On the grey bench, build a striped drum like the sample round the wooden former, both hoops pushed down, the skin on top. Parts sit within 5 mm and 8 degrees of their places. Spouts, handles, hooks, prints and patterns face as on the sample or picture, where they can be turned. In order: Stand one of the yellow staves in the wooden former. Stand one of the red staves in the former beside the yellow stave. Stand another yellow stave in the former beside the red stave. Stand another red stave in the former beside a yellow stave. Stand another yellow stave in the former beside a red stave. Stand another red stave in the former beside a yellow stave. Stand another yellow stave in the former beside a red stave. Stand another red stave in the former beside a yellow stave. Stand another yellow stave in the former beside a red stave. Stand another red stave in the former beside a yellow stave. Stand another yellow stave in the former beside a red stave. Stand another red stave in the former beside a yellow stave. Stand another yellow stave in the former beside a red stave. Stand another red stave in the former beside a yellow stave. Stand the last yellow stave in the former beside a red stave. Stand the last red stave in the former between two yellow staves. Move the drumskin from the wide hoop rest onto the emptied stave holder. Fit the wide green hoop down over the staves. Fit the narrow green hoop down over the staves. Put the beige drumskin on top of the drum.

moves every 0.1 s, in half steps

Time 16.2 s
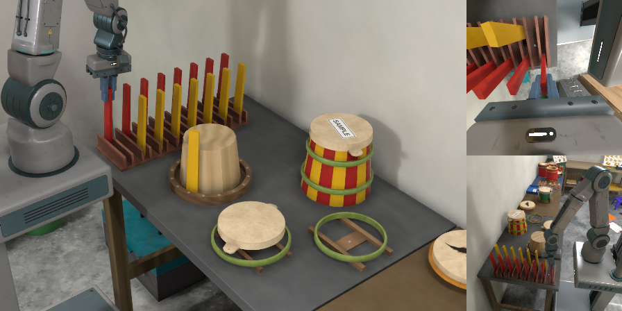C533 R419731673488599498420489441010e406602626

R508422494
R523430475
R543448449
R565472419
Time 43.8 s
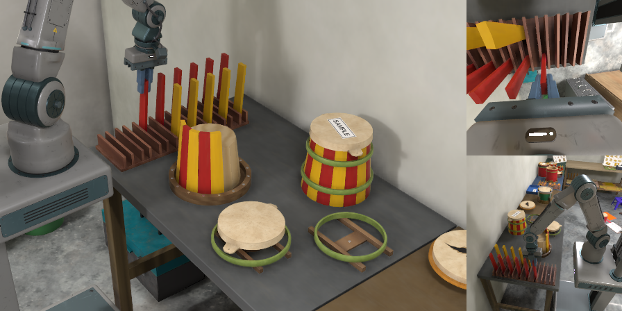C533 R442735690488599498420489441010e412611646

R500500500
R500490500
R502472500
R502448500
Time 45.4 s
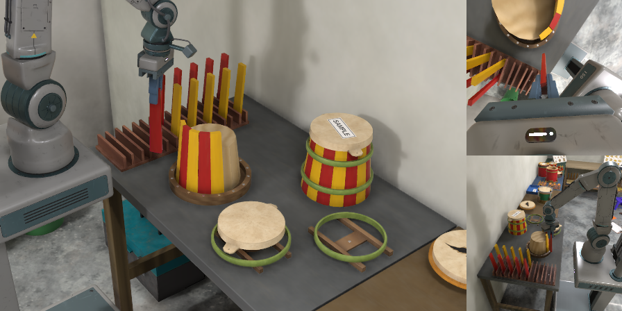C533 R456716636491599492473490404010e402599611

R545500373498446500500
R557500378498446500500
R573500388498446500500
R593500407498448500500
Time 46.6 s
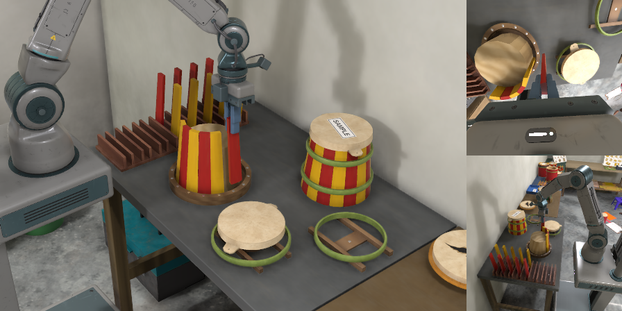C533 R503721613500599488559490420010e432609620

R487536544
R485524529
hold
hold
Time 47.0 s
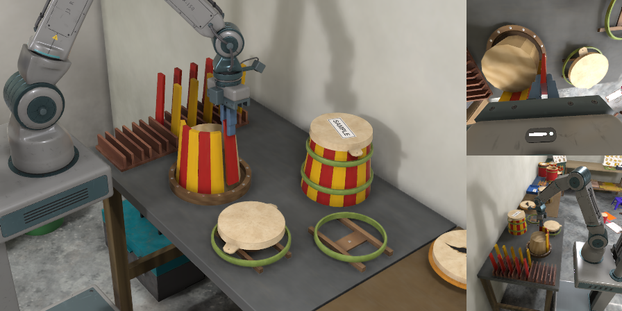C533 R501726618501599488560490420010e433610623

hold
R500500500
R500502502
R494510507
R491518512
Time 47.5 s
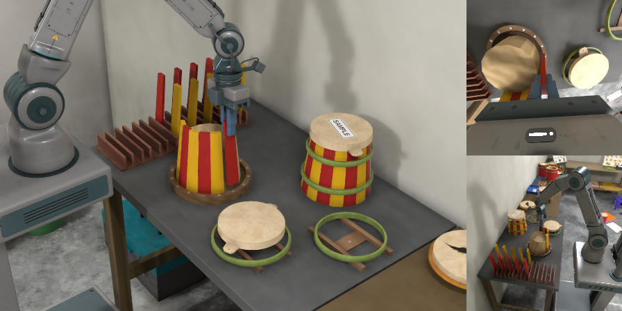C533 R501726618501599488560490420010e433611623

R491528512
R492532508
R496532501
R498528500
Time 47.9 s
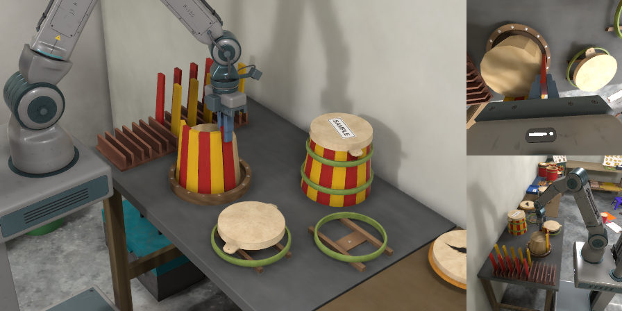C533 R499732620501599488560490420010e436612625

R500518498
hold
hold
R500502500500500500522
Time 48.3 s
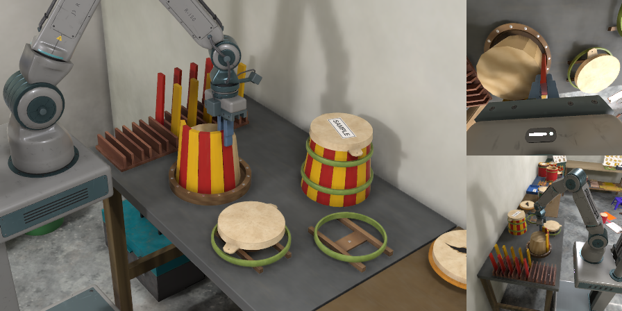C533 R499734620501599488559490420010e437613625

hold
hold
hold
R500496500
R500480502
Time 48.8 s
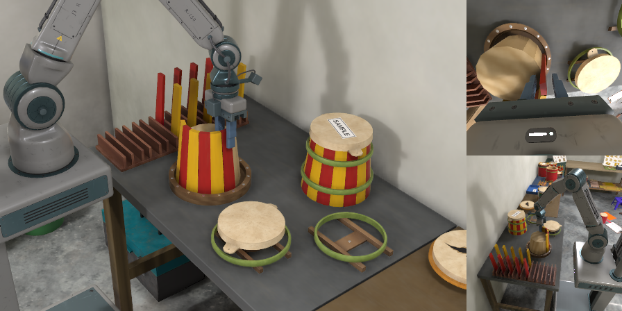C533 R499735620501599488559490420032e437613625

R499460506
R497438512
R493428521500504500500
R482434539500518500500
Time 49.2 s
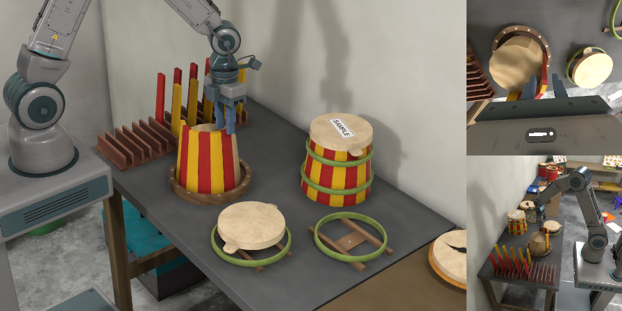C533 R499724622501599488559490420032e430609624

R471452559500536500500
R460474579500556500500
R454488588500568502500
R449496591500574502500
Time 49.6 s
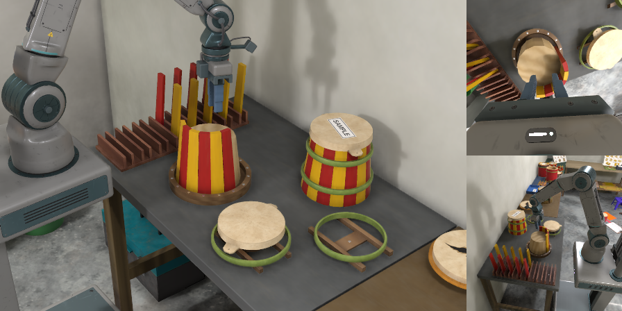C533 R493717634498599488534490407032e423607627

R451500593500576500500
R451502593500578500500
R451502593500576500500
R451500593502576500500
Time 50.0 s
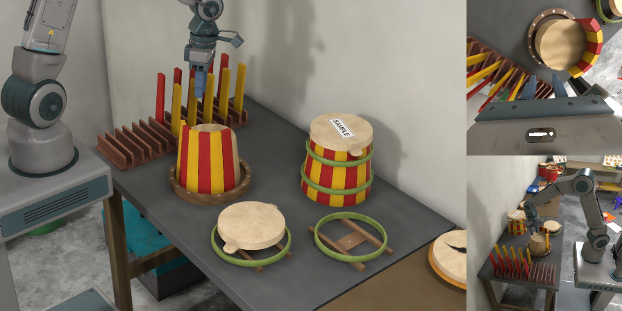C533 R482717655492599491477489403032e419608634

R451500593502576500500
R451502591500576500500e474508539
R452510589500572500500e475512543
R456526578500556500500
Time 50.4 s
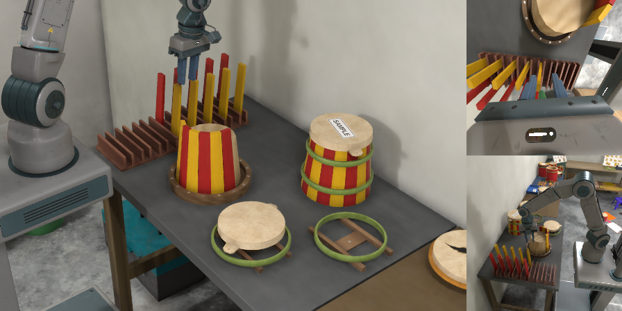C533 R472718673489599496432489428032e414610642

R465540559502538500500
R475558535502520500500
R484570517
R489566503
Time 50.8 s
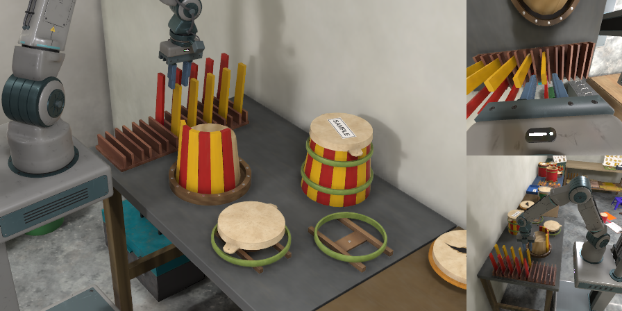C533 R466728682488599498420489441032e414614649

R494550499
R497526497
R499510498
R500500500500500500500
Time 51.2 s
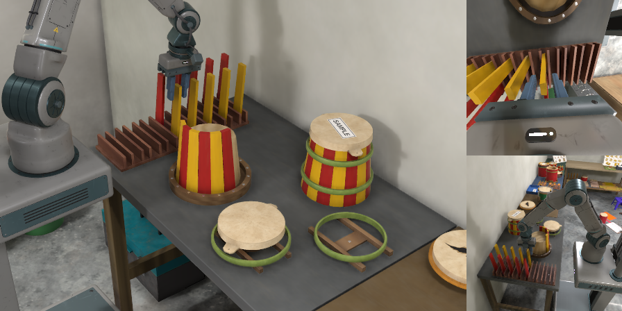C533 R465735681488599498420489441032e416616652

hold
hold
R500500500500500500468
hold
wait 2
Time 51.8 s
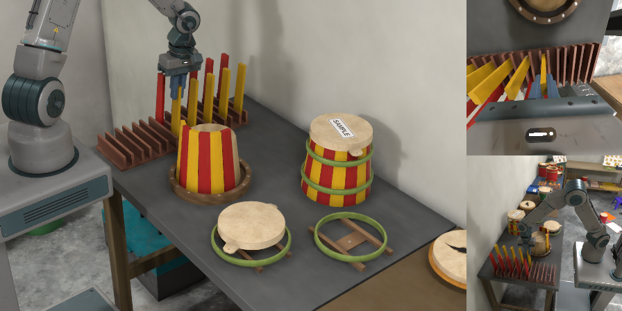C533 R465735681488599498420489441010e416616652

R502488500
R502470500
R502442500
R502416500500498500500
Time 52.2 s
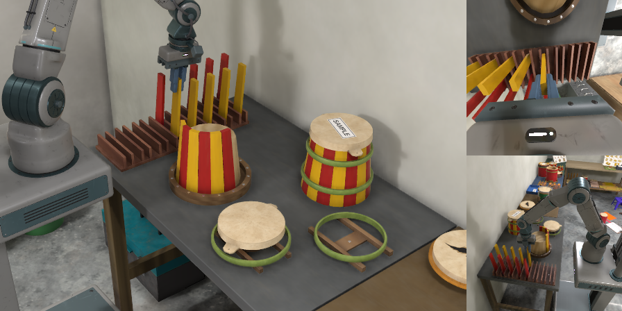C533 R465728682488599498420489441010e414614650

R505412495500496500500
R512432486500492500500
R527464476500484500500
R545486466500474500500
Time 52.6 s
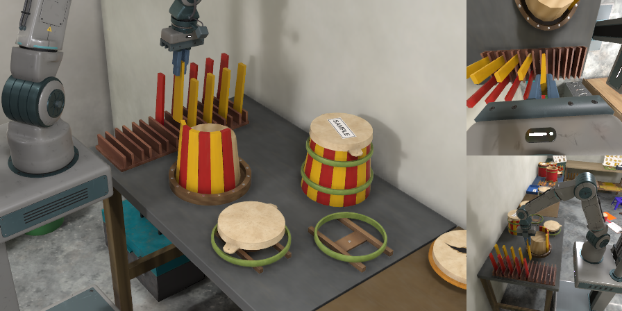C533 R469716678488599498425490435010e412609642

R568496459500458500500
R590500458500442500500
R605500458500430500500
R609502457500424500500
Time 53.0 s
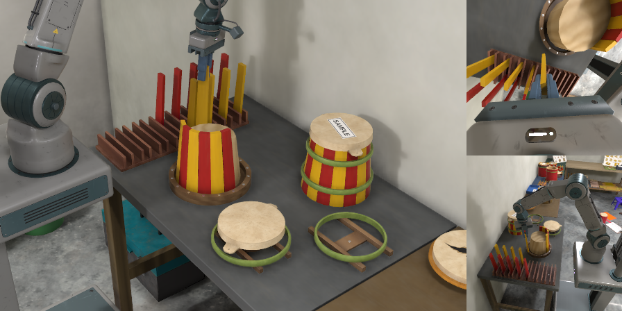C533 R487716670489599493458489410010e422613643

R611500451500422498500
R608500444500422498500
R602500436500422498500
R591500423500422500500
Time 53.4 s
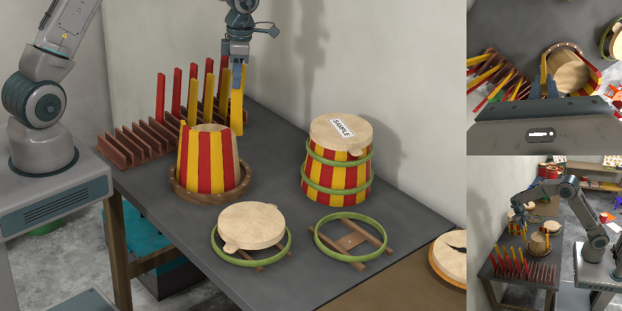C533 R508716658495599489510490401010e435618641

R574500407500422500500
R557500392500422500500
R535500383500424498500
R514500382499424498500
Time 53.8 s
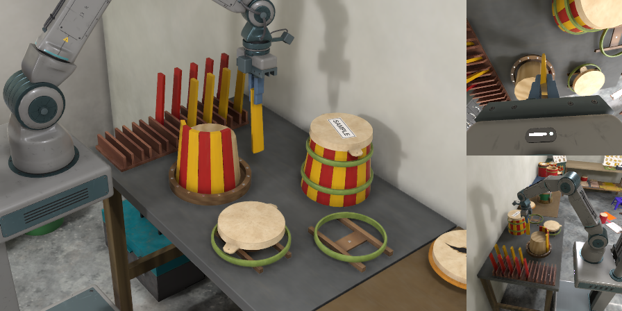C533 R518716636501599488559490420010e441617631

R495502392498434500500
R484508414498448500500
R470520445500462500500
R454534478500472500500
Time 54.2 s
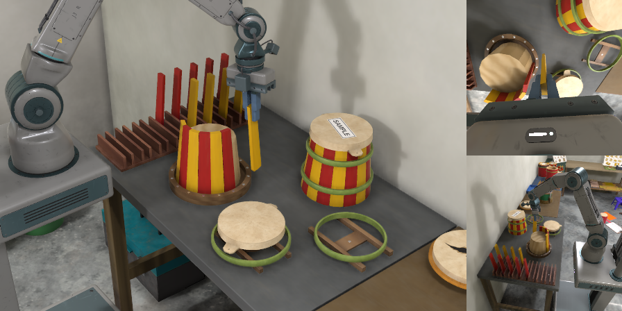C533 R514719621505599489583490444010e439613620

R450540502500482500500
R457538516
R471526516
hold
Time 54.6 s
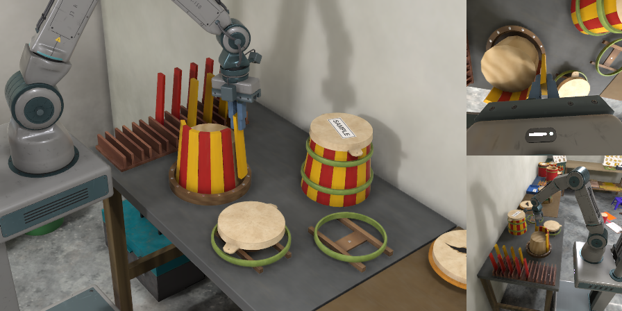C533 R506726624505599489586490449010e436611621

hold
hold
hold
R493510504
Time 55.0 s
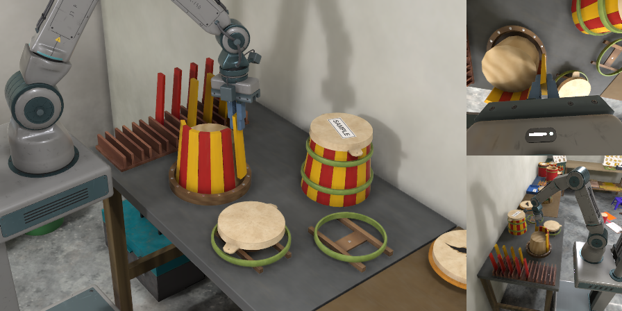C533 R506726624505599489585490449010e436611621

R486520507
R486530507
R491530504
R496532501
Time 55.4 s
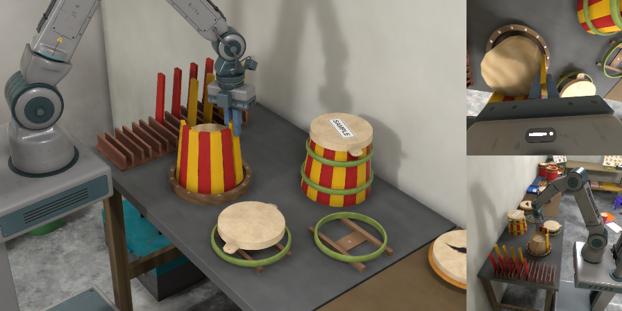C533 R504731625505599489585490449010e437612622

R496530499
R498520500
R500506500
hold
hold
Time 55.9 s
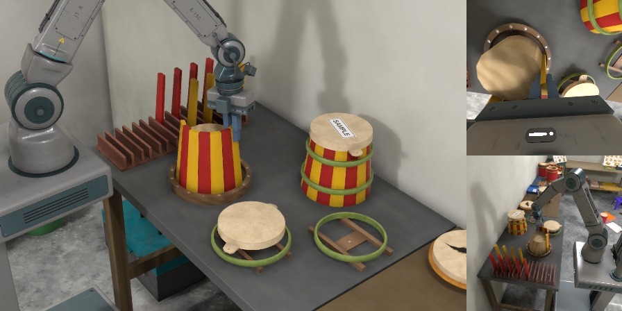C533 R504735625505599489585490449010e439614623

R500502500500500500522
hold
hold
hold
R500488500
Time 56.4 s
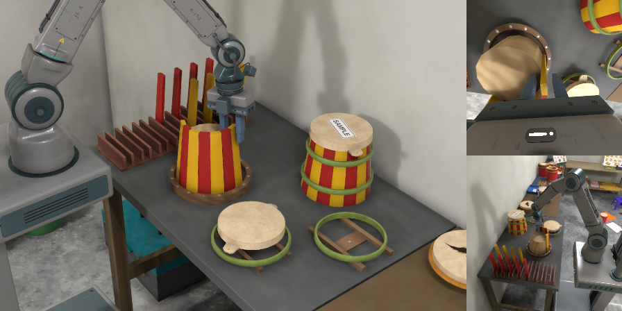C533 R504735625505599489585490449032e439614623

R500468502
R496444507
R490426516
R477428534500492502500
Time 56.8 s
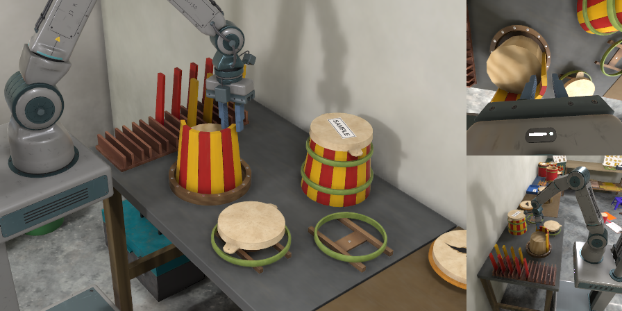C533 R503725626506599489585490449032e433610621

R461444560501480504500
R444466585502466507500
R433484605504454509500
R425494612504446509500
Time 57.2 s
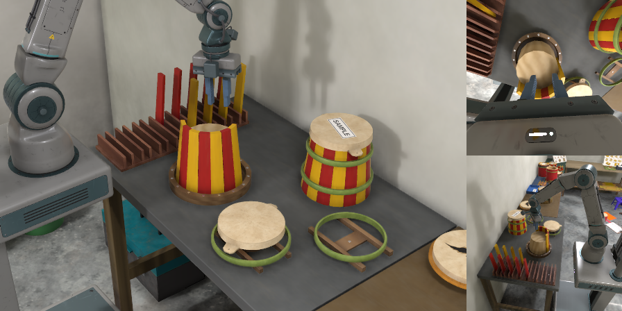C533 R493717642504600492594494468032e425606621

R425500615502442511500
R423500615502442511500
R423502613502442511500
R423500613500442510500
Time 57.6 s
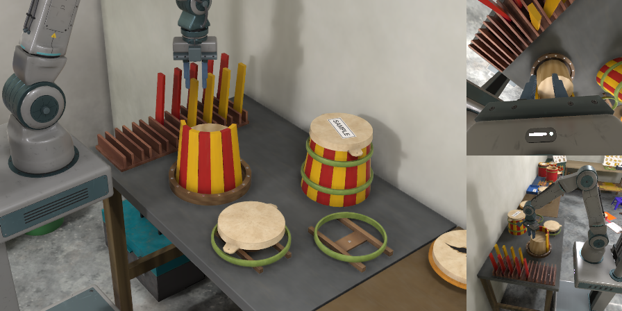C533 R478717665500600493600501508032e421606626

R424500611498442510500e493510544
R424502611498442510500
R424504609498444510500
R431512596498454510500
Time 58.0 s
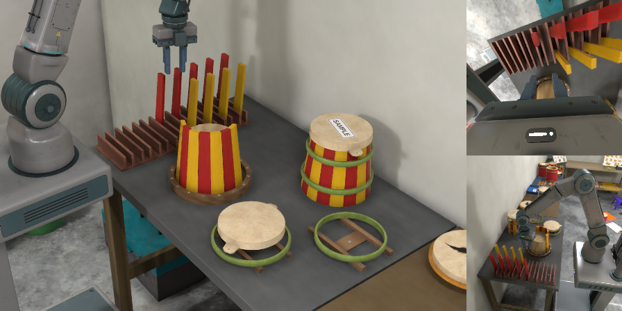C533 R463717687496599490588508546032e421609635

R444530579499468506500
R461550552499482504500
R476568523
R489570502
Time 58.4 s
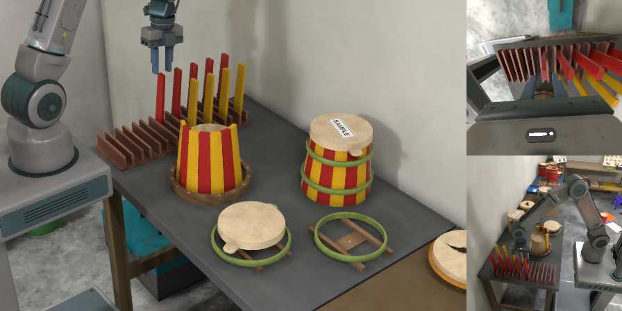C533 R454726699495599488580511559032e424614644

R496562493
R499540496
hold
hold
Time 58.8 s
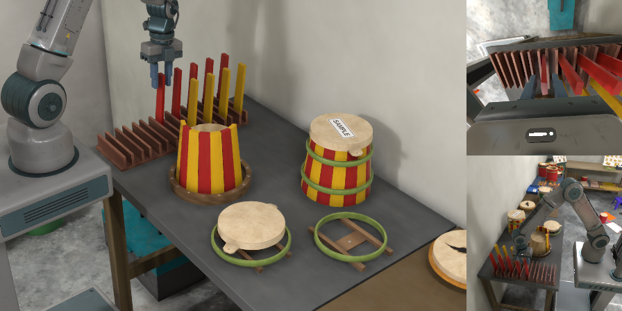C533 R453735698495599488580511559032e426617647

R500498498
R500500498
R500500498500500500468
hold
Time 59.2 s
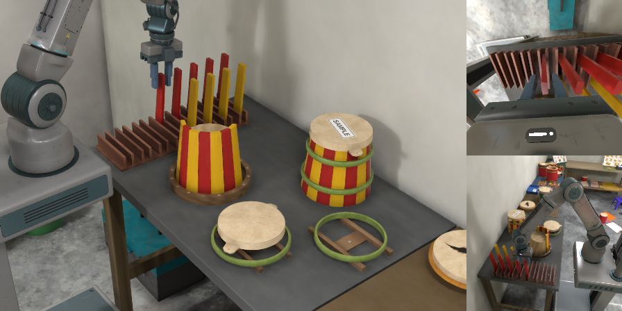C533 R453735697495599489580511559026e426617647

hold
hold
R500498500
R500482500
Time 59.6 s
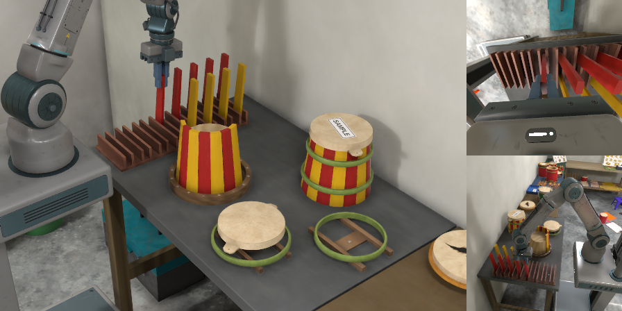C533 R453735697495599489580511559010e426617647

R501460502
R502438500
R503426497
R505432481500504500500
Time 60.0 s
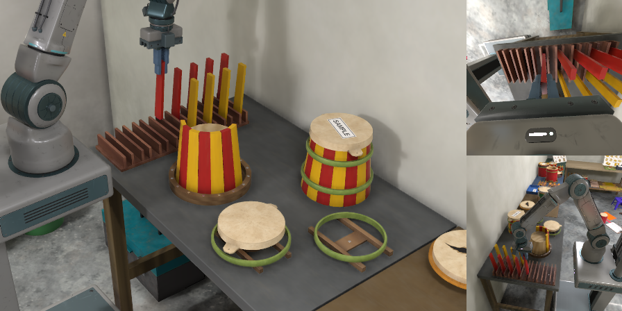C533 R454723697495599489580511559010e423613642

R506446458500510500500
R508468426500524500500
R510480400500536500500
R510492381498544500500
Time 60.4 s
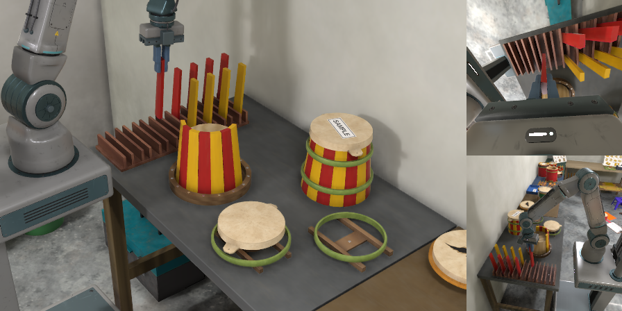C533 R455717684493599490588510547010e418607632

R512500375498548500500
R512504373500550502500
R514506374500550502500
R518508375500550500500
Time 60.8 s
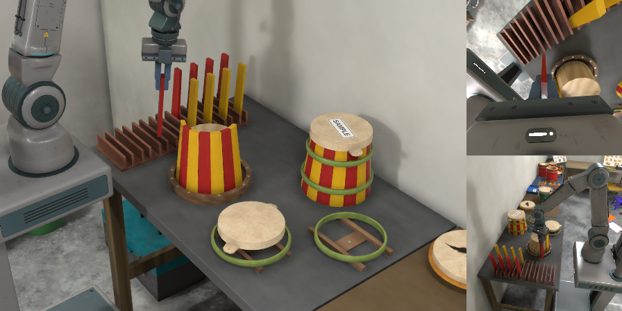C533 R458717656489599493599511510010e412602620

R525514382498546500500
R536524402498538500500
R544534428498526500500
R544536461500514500500
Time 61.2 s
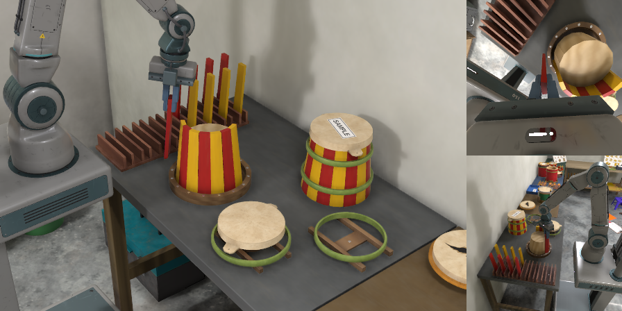C533 R465723638488599495598511486010e414602615

R537528484
R522514495
hold
R500500500
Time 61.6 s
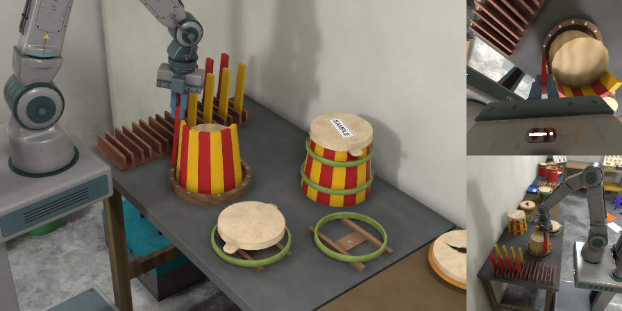C533 R469725637488599496598511486010e419603617

hold
hold
hold
R507508498
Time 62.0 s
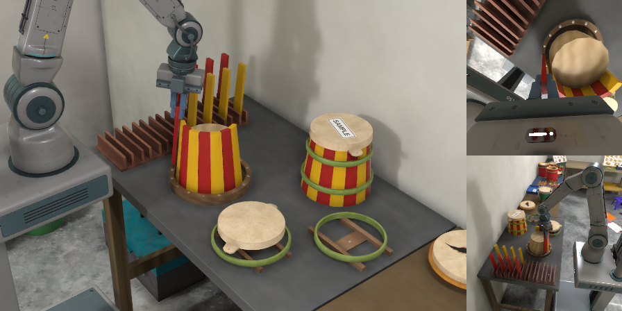C533 R469725637488599496598511486010e419603617

R515520496
R518530494
R511532497
R503532497
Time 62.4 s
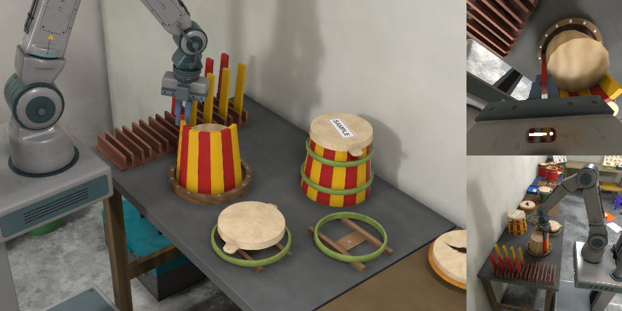C533 R471731636488599496598511486010e424605619

R500530498
R500520500
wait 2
R500502500
hold
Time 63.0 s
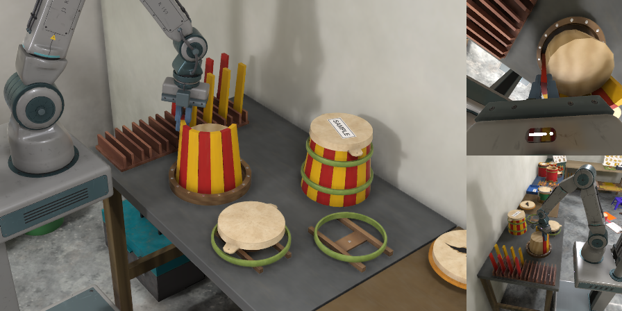C533 R471734636488599496598511486010e427607620

R500502500500500500522
hold
hold
hold
R500488500
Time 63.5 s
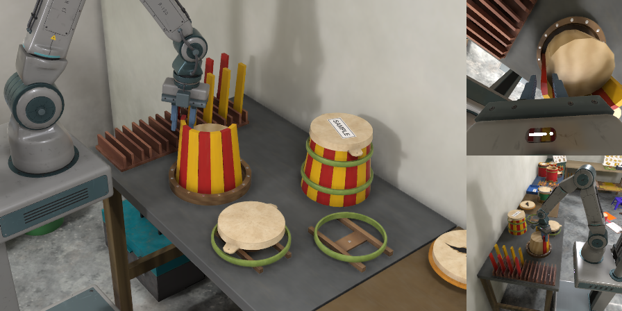C533 R471735636488599496598511486032e427607620

R504470501
R507448506
R508430510
R509430529500492500500
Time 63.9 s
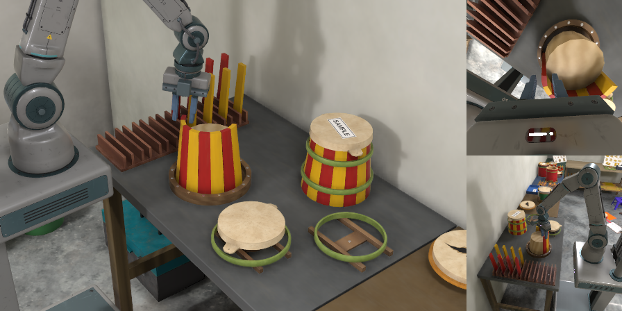C533 R472726637488599496598511486032e422604618

R510442554500480500500
R512464587500464500500
R510482610500452500500
R511494624500444500500
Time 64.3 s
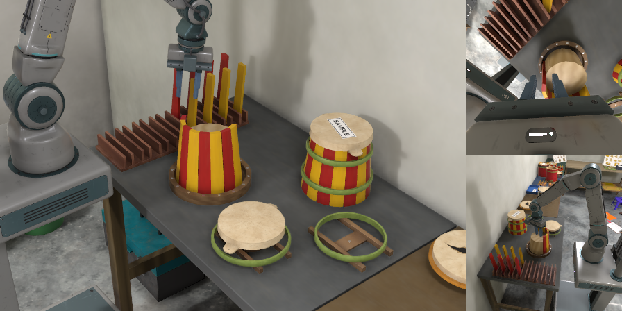C533 R475717652490599493599511508032e421605621

R510500630500442500500
R510504630500442500500
R509506626500444500500
R509516607500454500500e528538562
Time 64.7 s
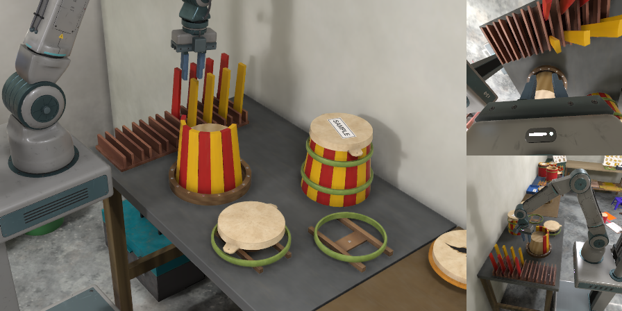C533 R477717678493599489588511546032e428611633

R506532584500468500500
R502552552500482498500
R499568520502492499500
R498570500
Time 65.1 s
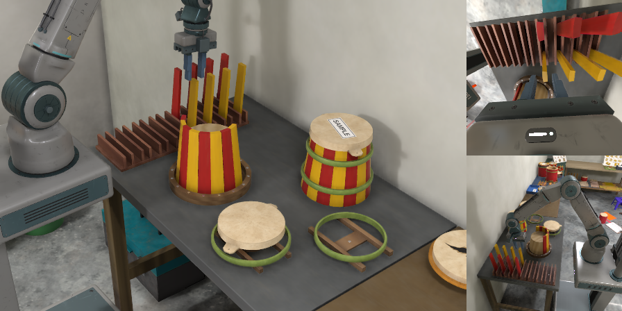C533 R477727690495599488580511559032e433618642

R498558493
R499538496
hold
hold
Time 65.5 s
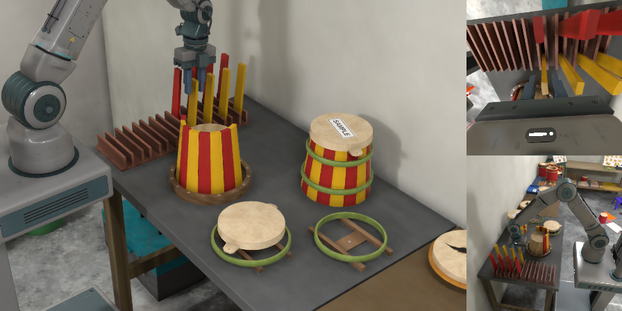C533 R477736689495599489580511559032e436621645

hold
hold
R500500500500500500468
hold
